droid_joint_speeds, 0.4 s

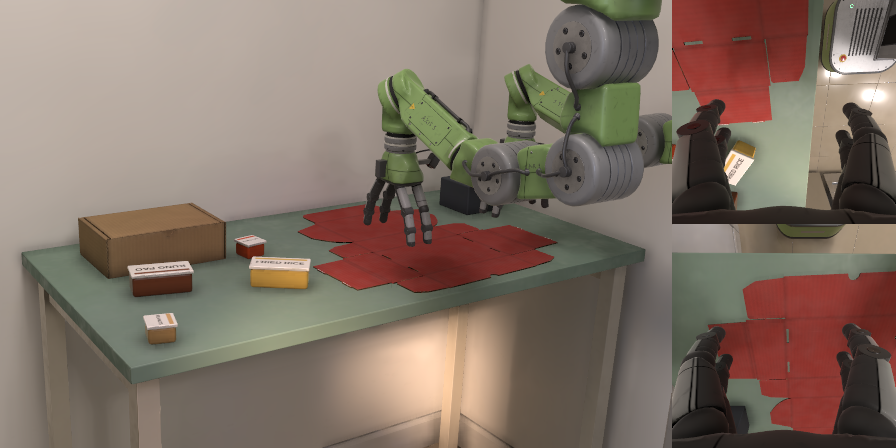R joints -4 7 59 41 128 138 40, 571 -167 116, -1 0 -100, -3 100 0, 126, tips 18 -74 147, 18 74 147, -18 74 147, -18 -74 147. L joints -2 -4 67 49 59 -146 57, 530 183 126, -1 0 -100, -100 6 1, 126, tips 18 74 147, 18 -74 147, -18 -74 147, -18 74 147. Torso joints 728. Base. Camera -756 1196 634, 79 -54 -30, -55 -83 3

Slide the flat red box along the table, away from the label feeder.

[0.17, 0.88, -0.75, -0.39, 0.29, -0.44, 0.11, 0.00, 0.000, 0.000, 0.000, 0.000, 0.000, 0.000, 0.000, 0.000, 0.000, 0.000, 0.000, 0.000, -0.09, 0.79, -0.85, -0.02, -0.17, 0.21, -1.80, 0.00, 0.000, 0.000, 0.000, 0.000, 0.000, 0.000, 0.000, 0.000, 0.000, 0.000, 0.000, 0.000, 0.000, 0.000, 0.000, 0.000]
